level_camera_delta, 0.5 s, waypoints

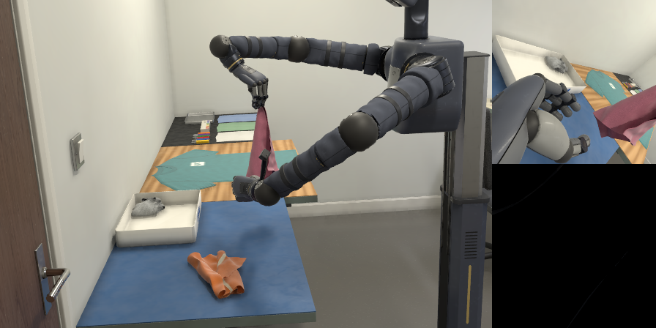R 27 320 1928, 9 98 15, 86 0 -51, 0, tips 14 44 124, 23 52 126, 4 47 125, -12 47 121, -28 49 109. L -8 526 1740, 30 24 92, 95 0 -31, 35, tips 15 -22 124, 21 -72 125, 4 -71 125, -12 -71 121, -27 -74 109. Base. Camera 748, -1 26 97, 100 6 0

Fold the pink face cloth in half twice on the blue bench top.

R500500500t503516493i497485494m501496498r500501500l500501500 L500500500500500500499t500500500i500500500m500501500l500500500 B500500500
